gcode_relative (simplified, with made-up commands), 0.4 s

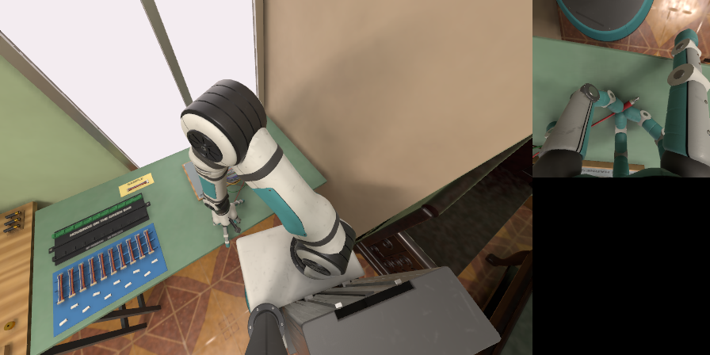R 323 250 -1, 0 0 -100, 51 86 0, 4, tips 0 -9 132, 103 -33 138, 7 9 132, -6 7 132, -108 -35 134. Base. Camera 7 168 832, 50 -16 -85, -29 -96 0

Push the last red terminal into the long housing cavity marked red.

G91 G1 X2.0 Y0.5 Z23.8 A-0.1 B0.3 C-1.5 S0.0
M100 (index) -5.8 2.2 3.5
M100 (little) 3.7 1.6 2.6
